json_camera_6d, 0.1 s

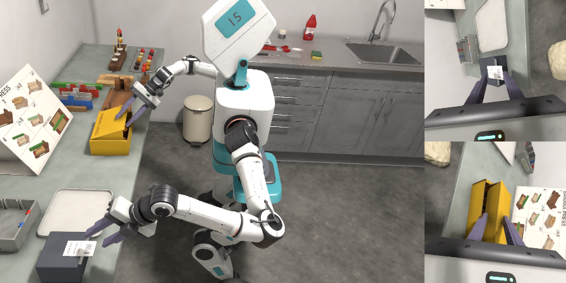R -381 -92 1426, -68 73 2, -65 -58 -49, 45. L -313 263 916, -76 47 44, 65 59 48, 47. Base. Camera 1750, 8 -81 -59
{"right": {"position": [-0.381, -0.092, 1.426], "rotation": [0.347, 0.348, -0.871, -0.648, -0.582, -0.491], "gripper": 0.045}, "left": {"position": [-0.313, 0.263, 0.916], "rotation": [0.037, -0.654, 0.756, 0.646, 0.593, 0.481], "gripper": 0.047}, "base": [0.000, 0.000, 0.000]}

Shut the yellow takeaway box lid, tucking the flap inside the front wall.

{"right": {"position": [-0.381, -0.091, 1.427], "rotation": [0.347, 0.348, -0.871, -0.650, -0.580, -0.491], "gripper": 0.044}, "left": {"position": [-0.316, 0.272, 0.920], "rotation": [0.035, -0.648, 0.761, 0.645, 0.596, 0.478], "gripper": 0.047}, "base": [0.000, 0.000, 0.000]}
